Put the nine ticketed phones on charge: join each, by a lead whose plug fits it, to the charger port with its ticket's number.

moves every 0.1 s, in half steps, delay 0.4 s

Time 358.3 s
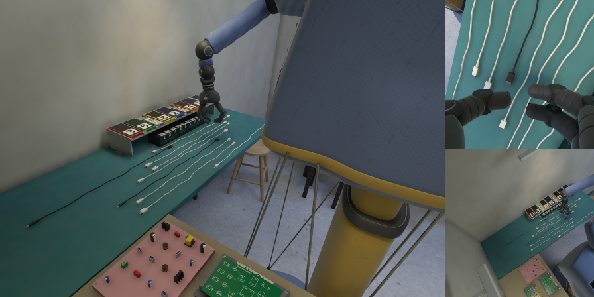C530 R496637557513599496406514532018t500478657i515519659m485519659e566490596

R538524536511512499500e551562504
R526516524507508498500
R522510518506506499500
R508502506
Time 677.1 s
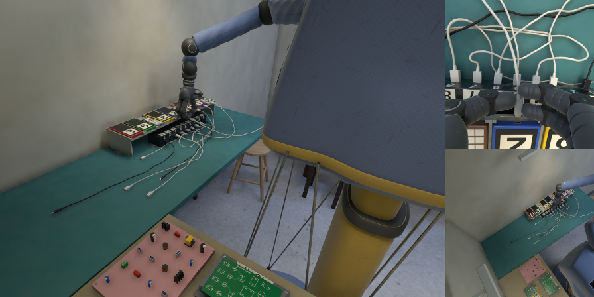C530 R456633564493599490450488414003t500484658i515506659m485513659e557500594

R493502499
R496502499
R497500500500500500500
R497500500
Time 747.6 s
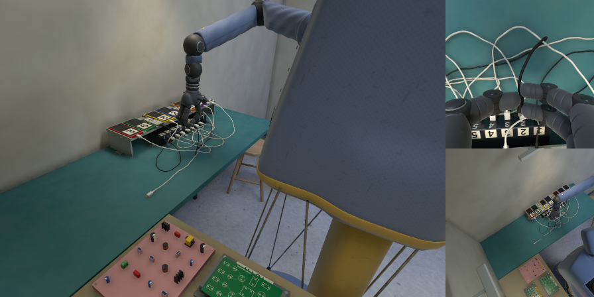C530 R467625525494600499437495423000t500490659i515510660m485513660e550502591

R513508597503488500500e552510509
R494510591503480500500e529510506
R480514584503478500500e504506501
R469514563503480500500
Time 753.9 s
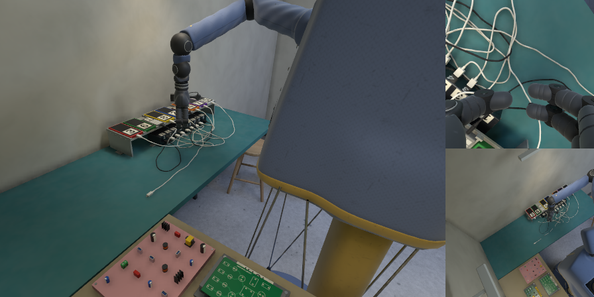C530 R456625513498600499518499402019t500478659i515520660m485520660e530495581

R477516393500466500500e417514431
R477518393500466500500e419516428
R479522394500464500500e423520426
R479526394500464500500e428522424
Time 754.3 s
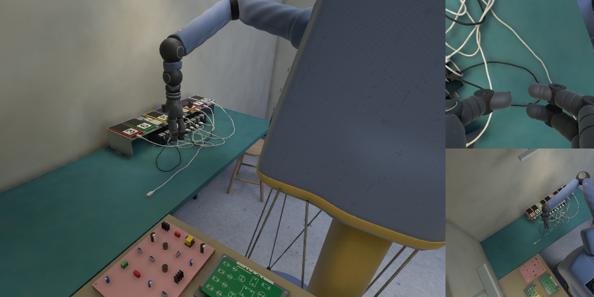C530 R451627489499600499544500410019t500478659i515520660m485520660e510496568

R476530397500466500500e430526419
R476534400500466500500e436530421
R480540408502470501500e443534427
R486544423500474503500e454536431
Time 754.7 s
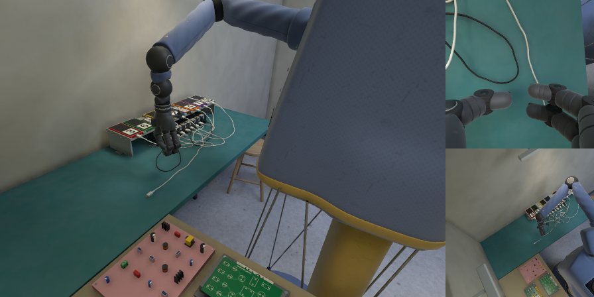C530 R446632466500600500567500426019t500478659i515520660m485520660e491499551

R489542441499480502500
R492538460499486502500
R496528473499492502500
R498520483500494500500
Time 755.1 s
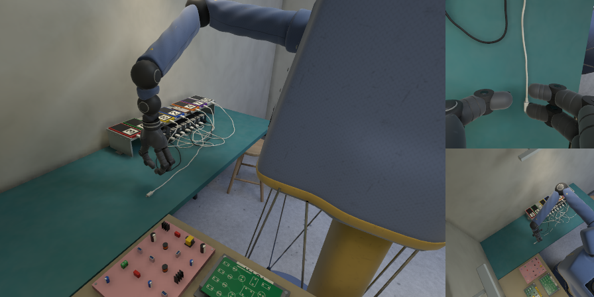C530 R441640444501600501583500445019t500478659i515520660m485520660e475504532

R499510492
hold
hold
hold
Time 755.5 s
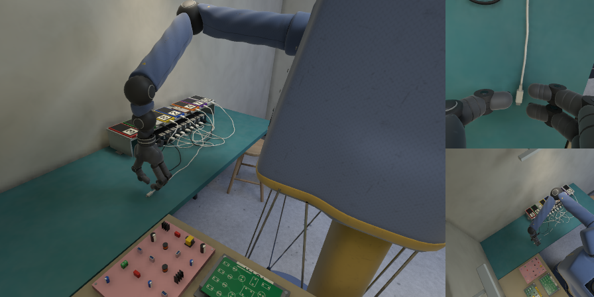C530 R439649435500600500589500455019t500478659i515520660m485520660e470511523

hold
hold
hold
hold
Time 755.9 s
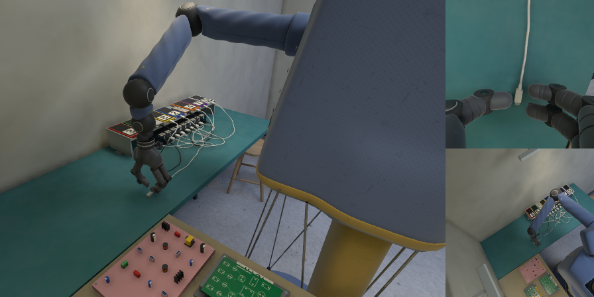C530 R439651434500600500590500456019t500478659i515520660m485520660e469512522

R501508498
R501518498502502501500
R501522498
R501522498499502502500
R503520497
R501516498500500500500
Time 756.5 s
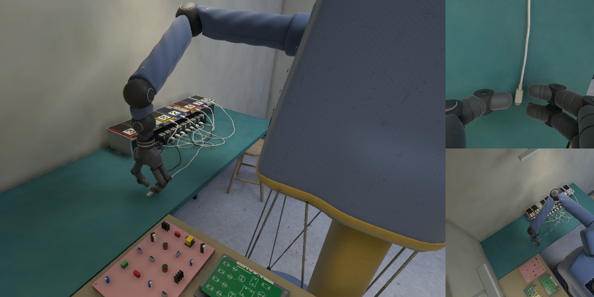C530 R439652434500600500590500456019t500478659i515520660m485520660e469514522

R500510497
R500504497
hold
hold
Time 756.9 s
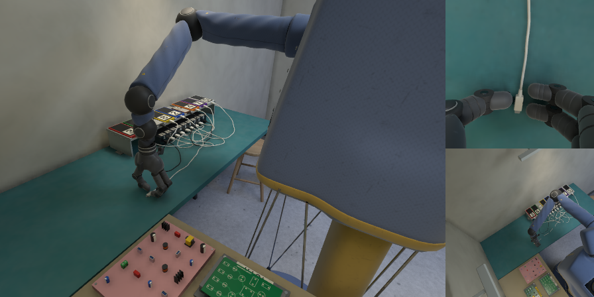C530 R439657434500600500589500455019t500478659i515520660m485520660e469517522

R501502498t500505500i500495500m500495500
hold
hold
Rt500503500i500495500m500495500
Rt500503500m500495500
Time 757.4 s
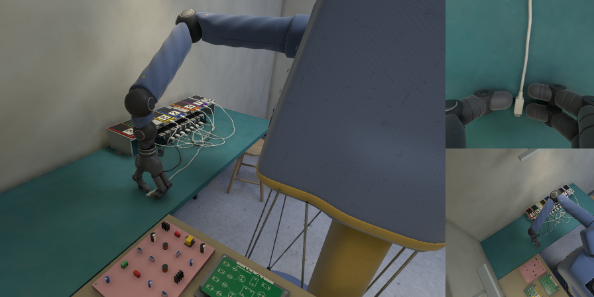C530 R439658434500600500589500455019t500479659i515520660m485520660e469518522

Ri500496500
Rt500498500i500496500m500501500
R501504498i500495500
Ri500495500
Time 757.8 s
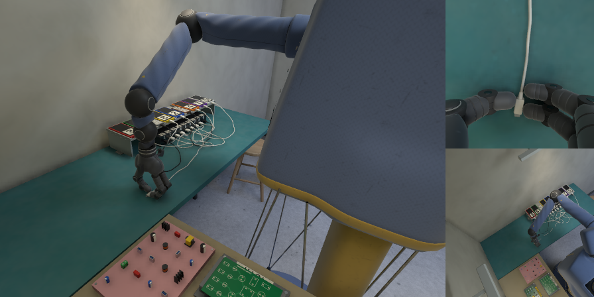C530 R439658434500600500589500455008t500484658i515514660m485515660e469518522

R500502497
Ri500496501
Ri500496501
Ri500495501
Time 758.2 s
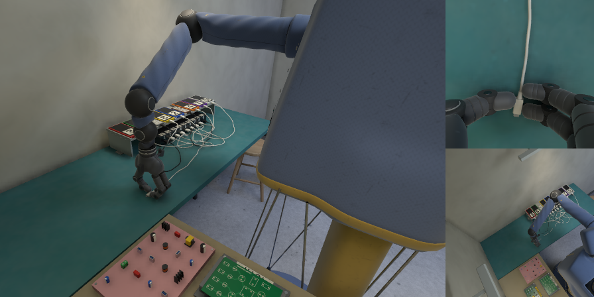C530 R439658434500600500589500455007t500483658i515511660m485514659e469518522

Ri500495500
Ri500495500
R500502500t500505498i500497498m500497499
Rt500510496i500494496m500493497
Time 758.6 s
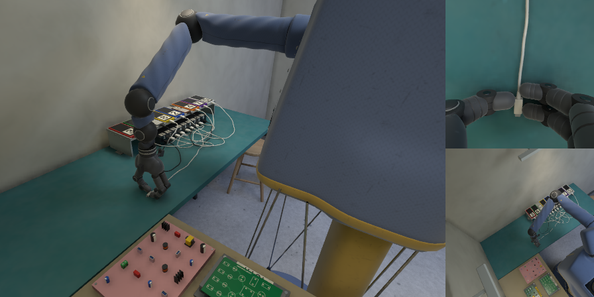C530 R439658434500600500589500455007t500482658i515508660m485515660e468518522

Rt500513493i500492494m500490495
Rt500512494i500491495
hold
Rm500491496
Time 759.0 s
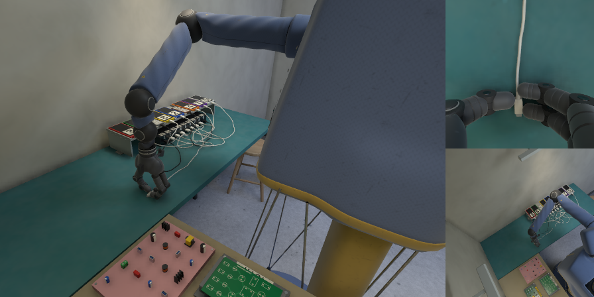C530 R439658434500600500589500455005t500482658i515506660m485515660e468518522

R501502498
hold
hold
R501490498
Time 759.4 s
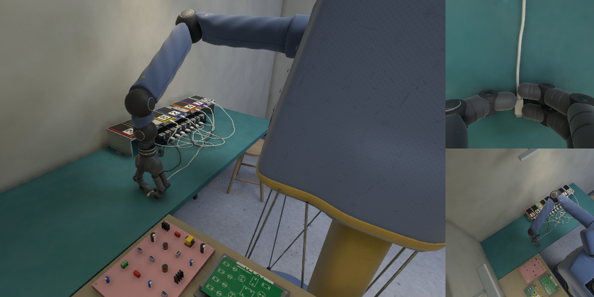C530 R439658434500600500589500455003t500484658i515506659m485514659e468518522

R502480501500502500500
R501464508500508500500
R500450518500516500500
R503444534500528500500
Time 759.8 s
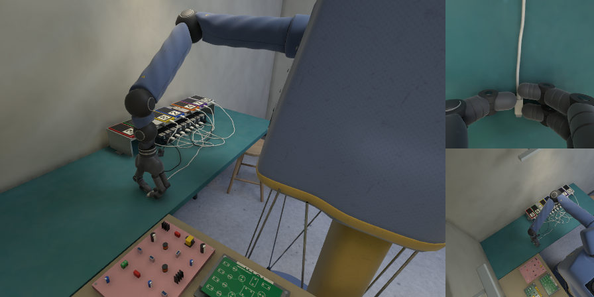C530 R439658434500600500589500455003t500484658i515506659m485514659e469518522

R505444548500536497500
R505446563500544497500e542472566
R507452570498550499500e548476568
R509458577498552499500e555482574
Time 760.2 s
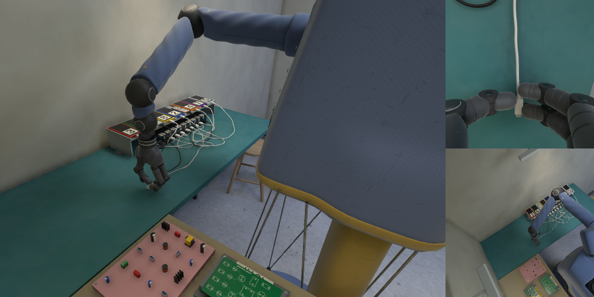C530 R439650437499600500585500447003t500484658i515507660m485514659e471514526

R508464582497552497500e561490577
R505470582497552497500
R505474582498552499500
R504478583500552497500
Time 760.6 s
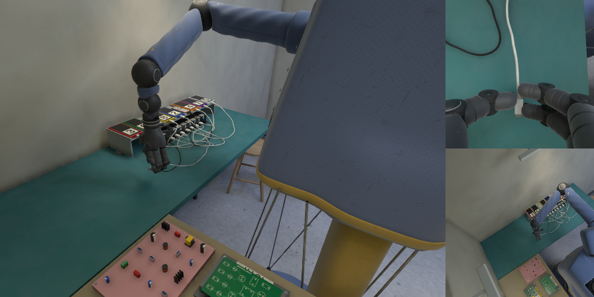C530 R440639452500600499561499421003t500484658i515507660m485514659e480507539

R500480585498552499500e564500561
R495482587498552499500e562496554
R491486589500550500500
R486490589500550500500
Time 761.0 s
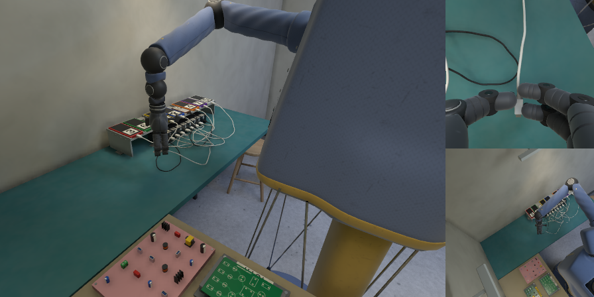C530 R441632471500600496525496403003t500484658i515507660m485513659e494505556

R480496590499550502500
R474502582499544502500
R470506574500536500500e526512519
R467510558500528500500e515514513
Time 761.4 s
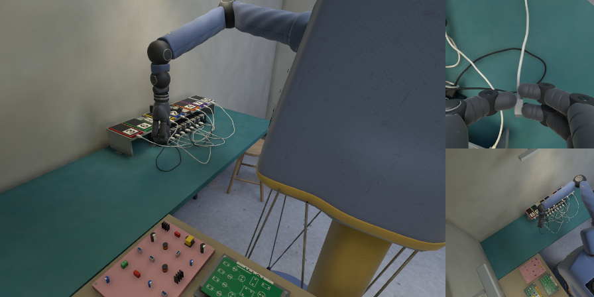C530 R440629491499600495485495401003t500484658i515507660m485513659e508505568

R470512543502518501500e505514504
R477512528502510501500e499512502
R483508514502504501500e499514502
R491502505502502501500e497504497
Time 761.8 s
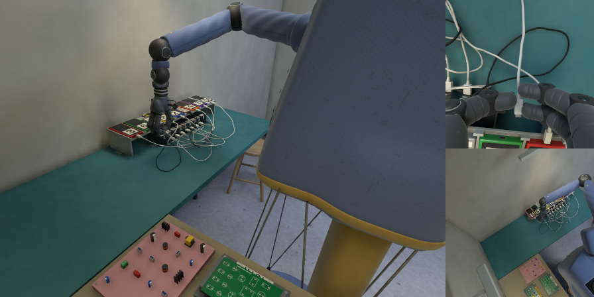C530 R433631511497600494453493412003t500484658i515507660m485513659e517508576

hold
hold
hold
hold
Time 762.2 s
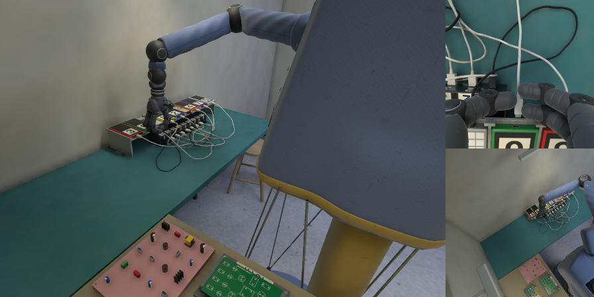C530 R429633516496600494449493415003t500484658i515506660m485513659e517510576

hold
hold
hold
R501498496
hold
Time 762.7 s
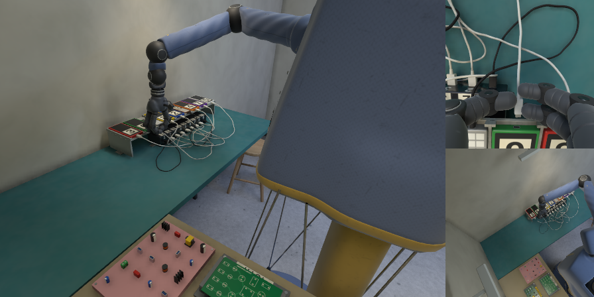C530 R429633516496600495448493415003t500484658i515506660m485513659e517510575

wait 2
R497496500499500502500
R495498503497500500500
R492498506
R488498505497500500500
R488498505
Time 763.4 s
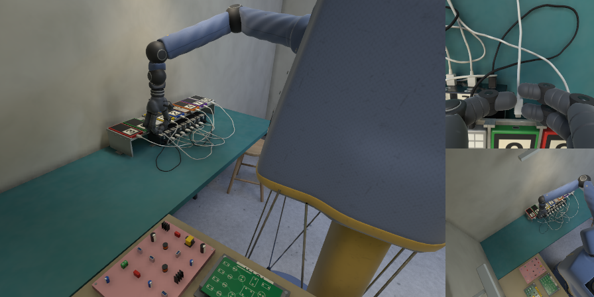C530 R429633516496600495448493415003t500484658i515506660m485513659e517510575

R488498508
R489498504
R492500501
R494502501500500500500
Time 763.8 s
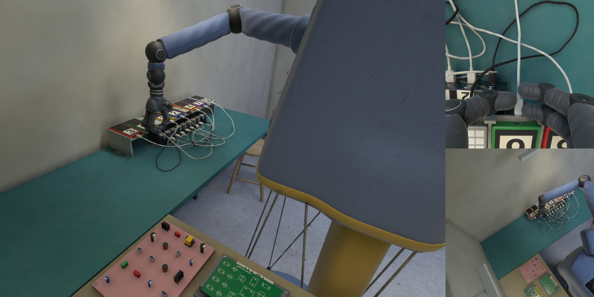C530 R427633517496600492448491415003t500484658i515506660m485513659e517510576

R496502502
R497500500
R498500499
R496500499
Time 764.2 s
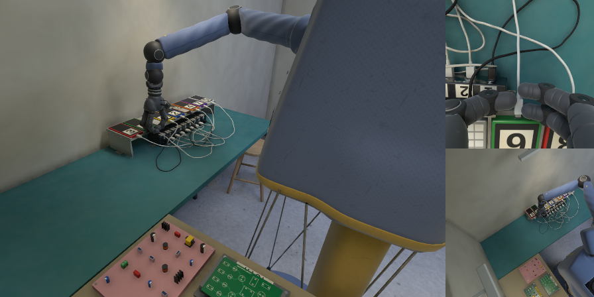C530 R424634519496600492448491415003t500484658i515506660m485513659e516511575

R493498502
R492498504
R491496505
R489496507
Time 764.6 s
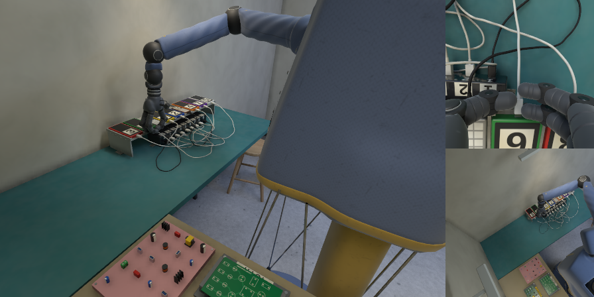C530 R423635519496600492449491415003t500485658i515507660m485513659e516511575

R489498507
R491498505
hold
R491498505
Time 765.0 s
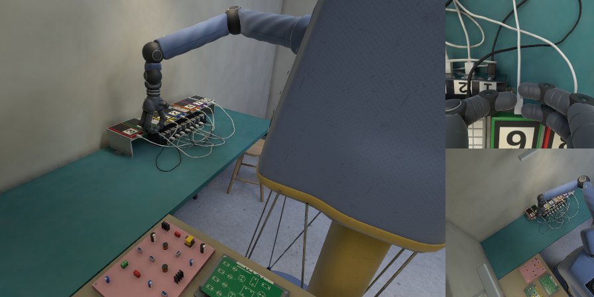C530 R422634520496600492449491415003t500485658i515507660m485513659e515512574

hold
Rt500511494i500490494m500491496
R497496500t500505496i500498496m500497498
R503496497t500493501i500512499m500509500
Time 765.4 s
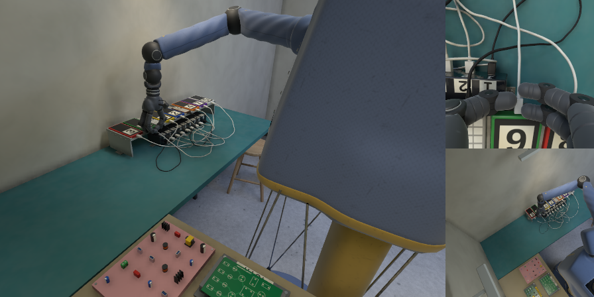C530 R422634520496600492449491415003t500485658i515507660m485513659e515512574

R504496495t500485502i500516499m500515501
R504494495t500482503i500523501m500517502
R504484495t500488502i500516501m500516501
R509474492m500512501e504484501
R520462485t500499500i500503500m500504500
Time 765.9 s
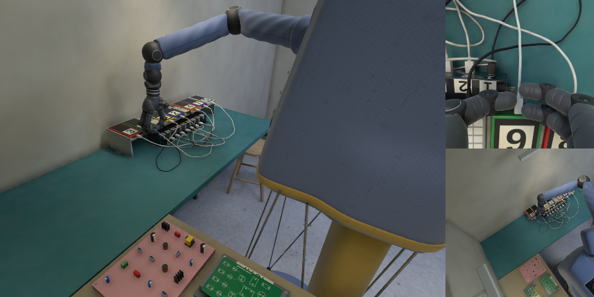C530 R422635520496600492449491415009t500482658i515512659m485516658e515512575

R533452476t500500499m500498500
R553446464504500498500t500501498
R571444452505500497500
R584446442505500497500e519464505
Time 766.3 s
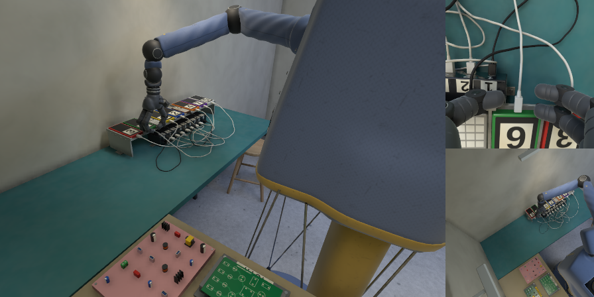C530 R423632519496600492448491415041t500467660i515530660m485533660e516510575

R589448436505500497500e513456500
R589454436505498494500e505436491
R584464442505498494500e502442488
R572476451e503456490
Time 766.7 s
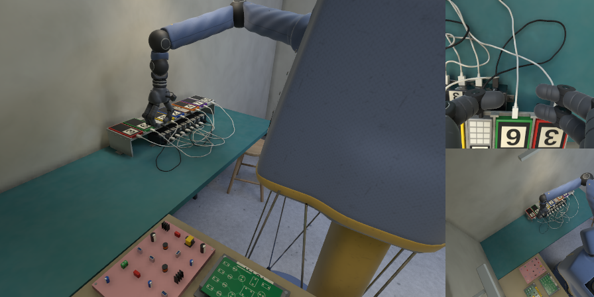C530 R434621512496600494448493415041t500468659i515531660m485531660e521503577

R557486459501500496500e498448483
R541494472e499464489
R527498480e499490494
R513500490e503504503
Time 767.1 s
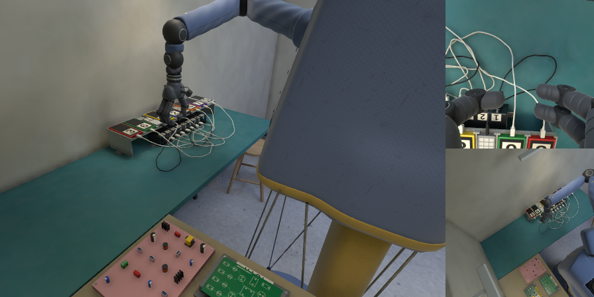C530 R456611498498600499449498414040t500468658i515531660m485531660e523488575

hold
hold
R501498496
hold
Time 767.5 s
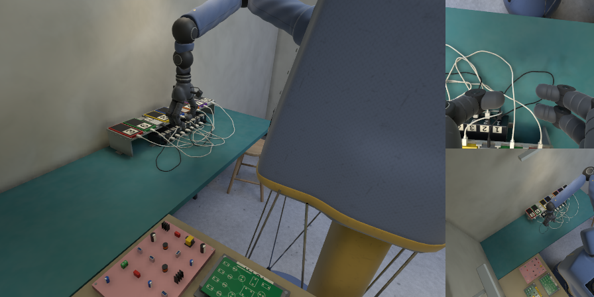C530 R463610493499600500449499414040t500468658i515531660m485531660e523483573

hold
hold
hold
hold
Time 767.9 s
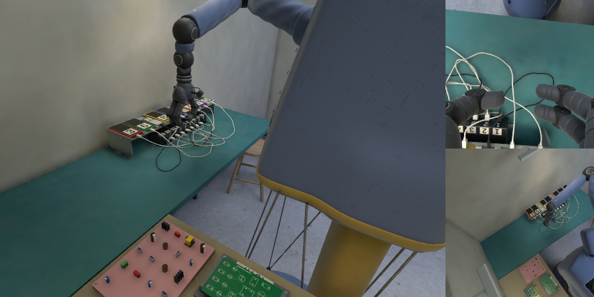C530 R464610493500600499449499414040t500468658i515531660m485531660e523483573

hold
hold
hold
hold
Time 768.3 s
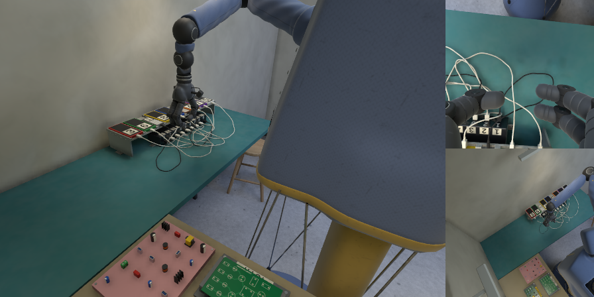C530 R464610493500600499449499414040t500468658i515531660m485531660e523483573

hold
hold
hold
hold
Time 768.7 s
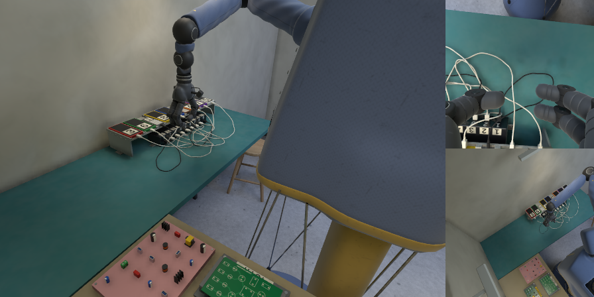C530 R464610493500600499449499414040t500468658i515531660m485531660e523483573

done
